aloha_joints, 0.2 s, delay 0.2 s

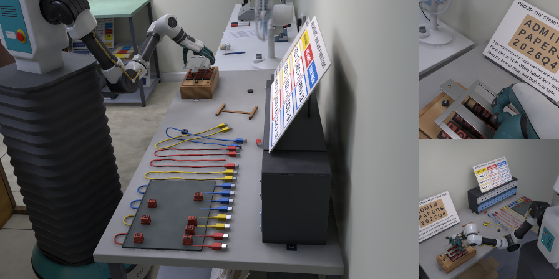R joints 17 12 106 -13 -91 58, 501 -357 964, 20 12 -97, 53 -85 0, 67, tips 22 -2 124, 20 42 63, 6 118 123, -12 115 119, -38 123 85. Torso joints 403. Base. Camera -1029 -1368 1570, 74 47 -48, 51 -86 -7
[0.290, 0.215, 1.855, -0.221, -1.596, 1.020, 0.70, 0.022, -0.002, 0.124, 0.020, 0.042, 0.063, 0.006, 0.118, 0.123, -0.012, 0.115, 0.119, -0.038, 0.123, 0.085, 0.403, 0.000, 0.000, 0.000]

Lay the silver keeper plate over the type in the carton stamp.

[0.277, 0.210, 1.795, -0.217, -1.548, 0.986, 0.54, 0.019, 0.018, 0.125, 0.020, 0.042, 0.064, 0.007, 0.105, 0.127, -0.011, 0.103, 0.122, -0.038, 0.123, 0.085, 0.403, 0.000, 0.000, 0.000]
